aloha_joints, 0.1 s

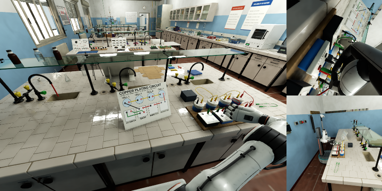R joints 75 58 56 39 106 132, 506 -643 1016, 89 -32 -32, 32 95 -6, 0, tips 23 57 156, 26 75 158, 9 61 106, -14 57 94, -30 55 84. Torso joints 516. Base. Camera 26 138 1599, 80 -15 -58, -18 -98 0
[1.313, 1.010, 0.975, 0.685, 1.843, 2.297, 0.00, 0.023, 0.057, 0.156, 0.026, 0.075, 0.158, 0.009, 0.061, 0.106, -0.014, 0.057, 0.094, -0.030, 0.055, 0.084, 0.516, 0.000, 0.000, 0.000]

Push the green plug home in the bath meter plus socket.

[1.312, 1.023, 0.973, 0.686, 1.837, 2.293, 0.00, 0.026, 0.065, 0.151, 0.028, 0.067, 0.153, 0.009, 0.060, 0.101, -0.014, 0.057, 0.090, -0.029, 0.056, 0.081, 0.516, 0.000, 0.000, 0.000]
